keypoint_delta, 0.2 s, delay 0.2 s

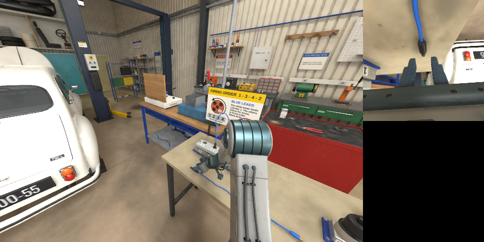R 98 608 583, -53 71 46, -66 0 -75, 27. Base. Camera 655, 0 43 90, 100 0 0

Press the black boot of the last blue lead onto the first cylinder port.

R500524502499502494505502501 B500500500
